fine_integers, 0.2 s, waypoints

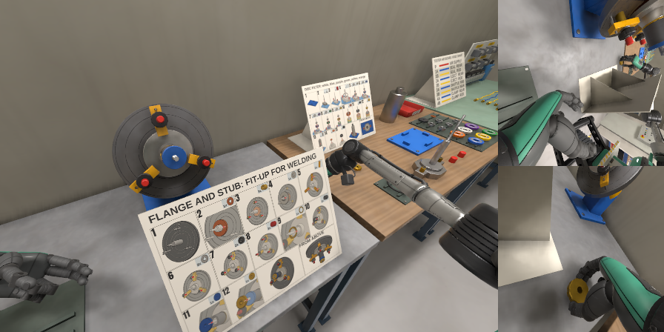R 577 -296 13, 0 0 -100, 48 88 0, 45, tips 15 16 124, 24 75 126, 6 76 125, -10 40 66, -21 39 60. L 324 276 163, -48 -88 6, -46 31 83, 75, tips 15 -2 124, 23 -92 126, 6 -91 125, -10 -40 66, -22 -39 60. Base. Head -10 36. Camera 104 -15 544, 77 -14 -62, -17 -99 1
57719,-29596,1336,7771,30398,29,4464,1505,1577,12442,2364,7499,12564,644,7583,12537,-999,4030,6578,-2140,3927,5958,32374,27576,16341,12907,-7764,674,7463,1510,-191,12436,2342,-9158,12576,640,-9149,12519,-1001,-3989,6595,-2168,-3872,5984,0,0,0,-1681,6286

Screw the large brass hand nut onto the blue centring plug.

57747,-29611,2401,7748,30308,-97,2726,1805,4777,11542,2264,5899,12163,544,5983,12037,-999,4029,6296,-2060,3928,5678,32373,27576,16342,12907,-7764,674,7483,1523,-248,12425,2337,-9148,12578,642,-9155,12518,-1003,-3996,6605,-2128,-3917,5946,11,3,-3,-1679,6286
